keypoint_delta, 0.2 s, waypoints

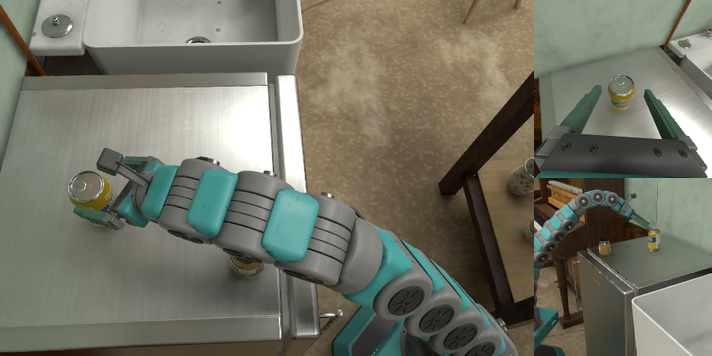R -236 619 290, -72 59 35, 44 0 90, 80. Camera 1610, 2 89 45, 100 -2 0

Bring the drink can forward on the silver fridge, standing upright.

R489529503512516495512517495
